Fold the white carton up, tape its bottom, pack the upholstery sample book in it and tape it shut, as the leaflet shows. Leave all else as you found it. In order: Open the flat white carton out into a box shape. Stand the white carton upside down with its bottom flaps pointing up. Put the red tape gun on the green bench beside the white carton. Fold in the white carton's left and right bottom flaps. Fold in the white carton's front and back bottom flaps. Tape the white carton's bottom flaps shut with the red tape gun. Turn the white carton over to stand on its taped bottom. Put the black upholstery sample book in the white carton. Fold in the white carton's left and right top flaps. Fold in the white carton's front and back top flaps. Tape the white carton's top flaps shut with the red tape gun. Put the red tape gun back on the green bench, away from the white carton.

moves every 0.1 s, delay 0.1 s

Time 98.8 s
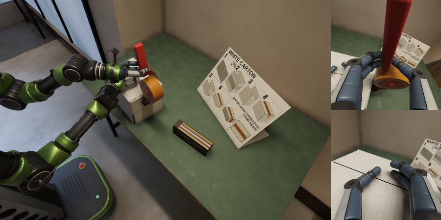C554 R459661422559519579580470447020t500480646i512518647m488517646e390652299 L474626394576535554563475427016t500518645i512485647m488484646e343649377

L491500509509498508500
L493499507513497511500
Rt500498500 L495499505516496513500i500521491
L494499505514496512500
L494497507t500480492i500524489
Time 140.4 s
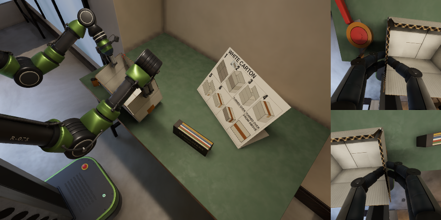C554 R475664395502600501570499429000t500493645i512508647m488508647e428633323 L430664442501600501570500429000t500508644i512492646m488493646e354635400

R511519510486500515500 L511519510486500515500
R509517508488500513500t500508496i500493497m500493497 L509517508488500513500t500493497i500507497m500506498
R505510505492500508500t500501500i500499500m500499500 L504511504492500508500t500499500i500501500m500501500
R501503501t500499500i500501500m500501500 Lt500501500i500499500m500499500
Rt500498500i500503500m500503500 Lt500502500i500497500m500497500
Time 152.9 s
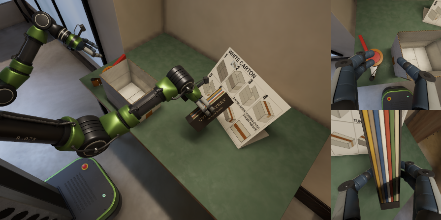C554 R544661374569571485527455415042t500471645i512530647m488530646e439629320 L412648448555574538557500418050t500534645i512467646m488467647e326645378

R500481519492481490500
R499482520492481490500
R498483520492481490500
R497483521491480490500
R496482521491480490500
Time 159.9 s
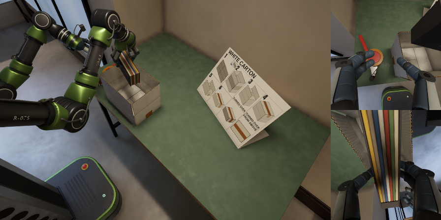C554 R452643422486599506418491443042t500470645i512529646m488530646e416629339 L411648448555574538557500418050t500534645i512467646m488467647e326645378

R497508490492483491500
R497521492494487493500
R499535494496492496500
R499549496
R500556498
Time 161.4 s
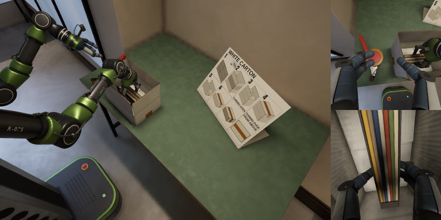C554 R451697418495600495429493430042t500470645i512529646m488530646e411636328 L411648448555574538557500418050t500534645i512467646m488467647e326645378

hold
R499498499
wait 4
R500498498
hold
hold
hold
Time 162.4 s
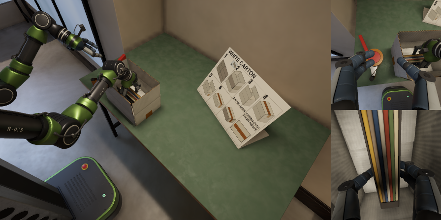C554 R451698418495600495429493430042t500470645i512529646m488530646e410636328 L411648448555574538557500418050t500534645i512467646m488467647e326645378

R500499499t500517496i500484496m500486497
Rt500506499i500495499m500495499
Rt500499500i500501500m500501500
Rt500498500i500502500m500502500
Rt500497500i500503500m500503500
Rt500496500i500504500m500504500
Rt500489500i500512500m500511500
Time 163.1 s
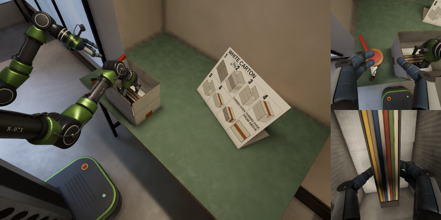C554 R451697418495600495429493430047t500468645i512532647m488532647e411636328 L411648448555574538557500418050t500534645i512467646m488467647e326645378

Ri500510500
hold
hold
Rt500498500
hold
R499496499
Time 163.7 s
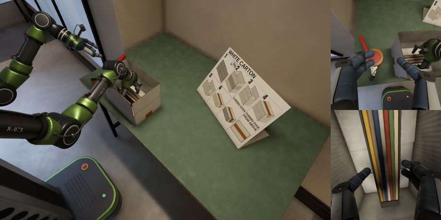C554 R451697418495600495429493430069t500456645i512543647m488543647e411636328 L411648448555574538557500418050t500534645i512467646m488467647e326645378

R499480499
R499462499
R500449499
R500444499
R500443499
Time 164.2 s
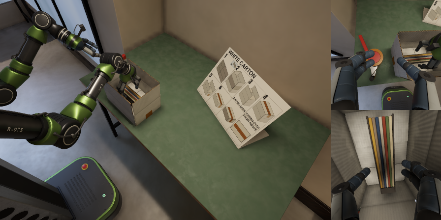C554 R451685418495600496429493430070t500456645i512543647m488543647e410636328 L411648448555574538557500418050t500534645i512467646m488467647e326645378

R500443499
R499444499
R500444499
R499444499
R500447499
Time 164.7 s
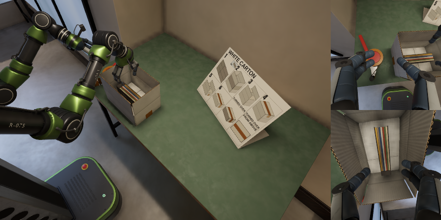C554 R451658418495600496429493430070t500456645i512543647m488543647e413633333 L411648448555574538557500418050t500534645i512467646m488467647e326645378

R500462499
hold
hold
hold
R499499499
R499497499
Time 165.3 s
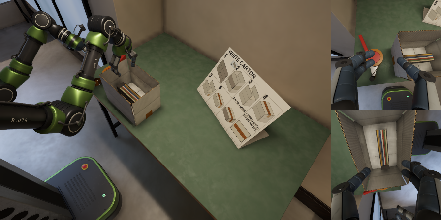C554 R451649418495600495429493430070t500456645i512543647m488543647e414631337 L411648448555574538557500418050t500534645i512467646m488467647e326645378

R499485499
R500471499500500499500
R500460499
R500459499
R499471499
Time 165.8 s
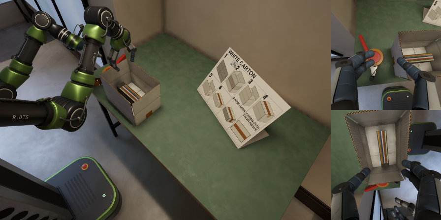C554 R451639418496600495429494430070t500456645i512543647m488543647e415629340 L411648448555574538557500418050t500534645i512467646m488467647e326645378

R499485498
hold
hold
hold
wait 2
B498504498
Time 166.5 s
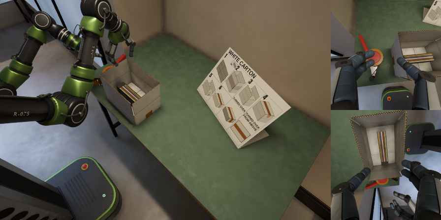C554 R451633418496600495429493430070t500456645i512543647m488543647e416627343 L411648448555574538557500418050t500534645i512467646m488467647e326645378

B494515494
B489530488
B485542484
B483547483
B484543484
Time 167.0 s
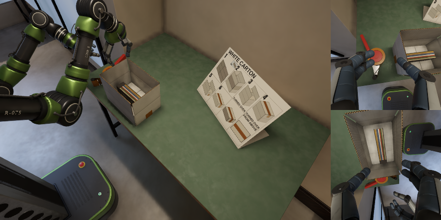C554 R443634420495600496427493432070t500456645i512543647m488543647e402627348 L404648451556574536554500416050t500534645i512467646m488467647e313645386

B488532488
R506501497500500501500 B494516493
hold
hold
hold
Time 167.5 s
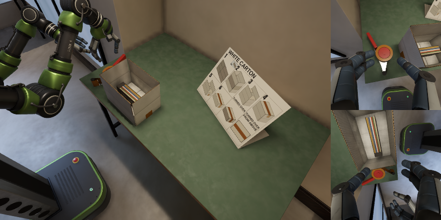C554 R435634423495600495425493435070t500456645i512543647m488543647e395627350 L397648456557574534551500414050t500534645i512467646m488467647e307645391

hold
hold
hold
hold
hold
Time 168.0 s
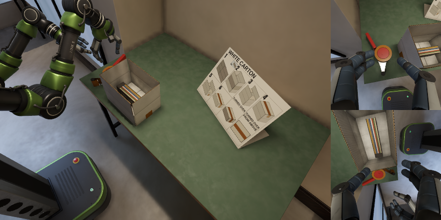C554 R434633424495600495425493435070t500456645i512543647m488543647e395626351 L396648456558574534551500414050t500534645i512467646m488467647e307645391

hold
hold
hold
hold
R499501499 L499501499
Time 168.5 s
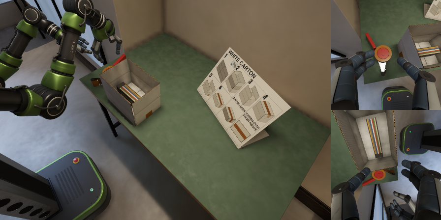C554 R435633423495600495425493435070t500456645i512543647m488543647e395626350 L397648455557574534551500414050t500534645i512467646m488467647e307645391

R500507499e501507501 L500506499e501507501
R500516498e501516501 L500515499e501516501
R500524498e500524500 L500524499e501524501
R500529499e500527499 L500529499e500526500
R500529499e500527499 L500530499e499526499
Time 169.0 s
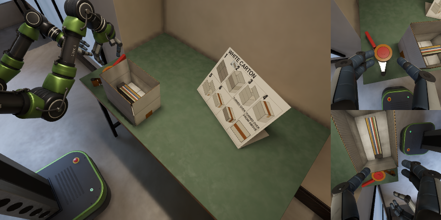C554 R435640423495600495425493435070t500456645i512543647m488543647e395633350 L397654455557574534551500414050t500534645i512467646m488467647e307651391

R499526499e500525500 L499526498e500526500
R499518499e502522503 L499518498e502524502
hold
hold
hold
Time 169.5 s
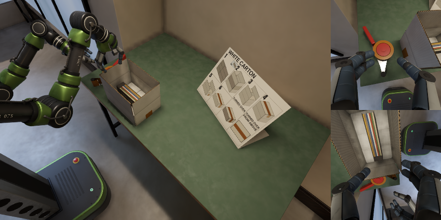C554 R435649424495600495425493435070t500456645i512543647m488543647e395642351 L397663455557574534551500414050t500534645i512467646m488467647e307660391

hold
hold
R495500506507512509500t500498500i500502500m500502500 L503500499500502500500t500499500i500501500m500501500
R490501514515525519500t500496500i500504500m500504500 L507500499500503500500t500495499i500504499m500504499
R489499521520535526500i500504500 L510499499500505500500t500498500i500501500m500502500
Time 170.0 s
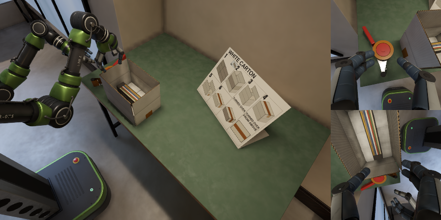C554 R433649426486599503418490444073t500454645i512544647m488544647e396641350 L398663455558574533550500413048t500533645i512468646m488468646e307660392

R491496523520537528500t500497500i500504500m500504500 L511499499500505500500t500494499i500504499m500505499
R494492523519538529500t500497500i500504500m500503500 L511499499501505500500t500499500i500501500m500501500
R498489522519538529500t500496500i500504500m500504500 L510499499501505500500t500496500i500504500m500503500
R503486521518538529500m500504500 L510499499500505500500t500500501i500500501m500500501
R508484520516538530500t500497500i500503500m500504500 L510499499500505499500i500501501m500501501
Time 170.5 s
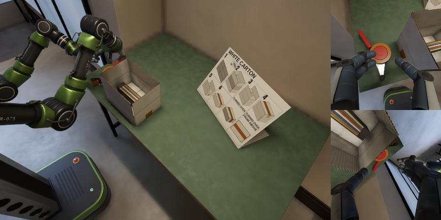C554 R430645437460579546409461488083t500449645i512550647m488550647e399642347 L403663455560574529543500410040t500528645i512471646m488472646e311659396

R513483519515539530500t500497500i500503500m500503500 L510499499500505499500
R518483517514539531500t500496500i500504500m500503500 L510499499501505499500
R523483513512539531500t500496500i500504500m500503500 L510499499500505500500i500502500m500501500
R527483509511539531500i500504500m500504500 L510499499500505500500i500501500
R530485506510539532500t500497500i500504500m500504500 L510499499500505500500t500496499i500503499m500504499
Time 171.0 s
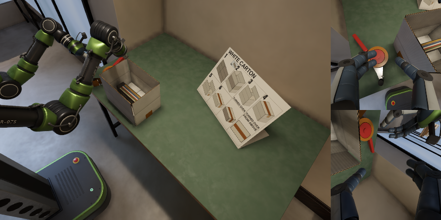C554 R438637446469549582441423524093t500444645i512554647m488554647e403642344 L407663455563574524536500407040t500529645i512472647m488472647e314658399

R533488502509539532500t500496500i500504500m500504500 L510499499500505500500t500498500i500502500m500502500
R536491498508538533500t500496500m500503500 L510499499500505500500t500496499i500503499m500503499
R537493494507538533500t500496500i500503500m500504500 L510499499501505499500t500499500i500502500m500501500
R538497490506538533500t500497500i500503500 L510499499501505499500t500497500i500502500m500503500
R537500487505538534500t500496500i500504500m500504500 L510499499500505499500t500499501m500501501
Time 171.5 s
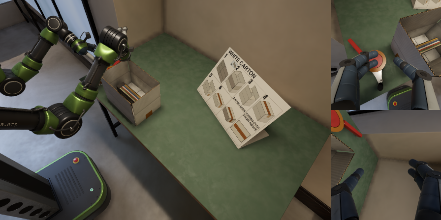C554 R455633446503531595502405531103t500439645i512559647m488559647e406643341 L412663455565573520529501404033t500525645i512475646m488475646e317657402

R537504483504538534500i500504500m500503500 L510499500500505499500t500497500i500502500m500503500
R535508480502537535500t500496500i500504500m500504500 L510499500500505499500t500499500m500501500
R532512476501537535500t500497500i500503500 L510500499500505499500t500497499i500502500m500503499
R528514473500536536500t500496500i500504500m500504500 L510499499500505500500t500501500i500499500m500501500
R524517470499536536500 L510499499500505500500t500497500i500502500m500503500
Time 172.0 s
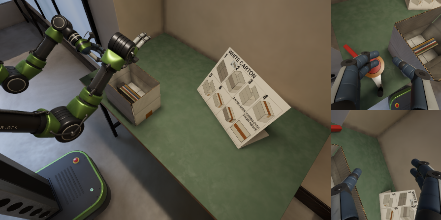C554 R471637437537540584562422509114t500434645i512565647m488564647e408644337 L417663455567573515522500402028t500523645i512477646m488478646e321656406

R520518469498535537500t500496500i500504500m500504500 L510498499500505499500t500499500m500501500
R515520467497535537500 L510499499500505499500t500497499m500502499
R510521466497534538500t500496500i500504500m500504500 L510499499500505499500t500499500i500502500m500501500
R504522465496533538500 L510500500501505499500t500498500m500502500
R499521466495532539500t500497500i500503500m500504500 L510499500501505499500t500499501i500502501m500501501
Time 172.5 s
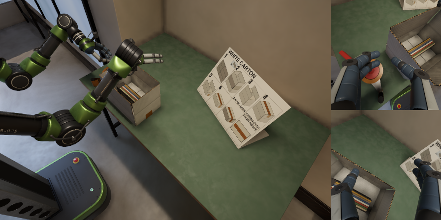C554 R477647422545567559590467470125t500428645i512571647m488570647e411644334 L422663455569572510514500401024t500521645i512479646m488480646e325654409

R494519467494531538500 L510499499500505499500t500497499i500503499m500503499
R490517468493529537500t500497500i500503500m500503500 L510499499500505499500t500499500i500502500m500501500
R487514471493526535500i500502500 L510499500500505499500t500497499i500502499m500503499
R486510475494522531500 L509499500500505499500t500500501i500501501m500500501
R489506483496515521500 L506499500t500498500i500502500m500502500
